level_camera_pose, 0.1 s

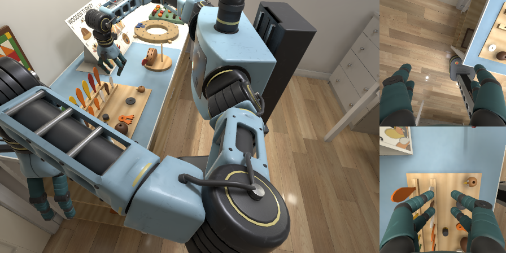R -291 549 788, 3 99 14, 99 -1 -14, 30, tips 19 -23 131, 19 23 131, -19 23 131, -19 -23 131. L -210 395 186, 0 100 0, -11 0 99, 112, tips 19 66 131, 19 -66 131, -19 -66 131, -19 66 131. Base. Camera 1468, 6 75 65, 100 -8 0
R427637447503599514599499486030t500500500i500500500m500500500r500500500 L448599297500600500489500599112t500500500i500500500m500500500r500500500 B500500500

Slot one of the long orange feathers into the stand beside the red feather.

R415632433498600490599500486030
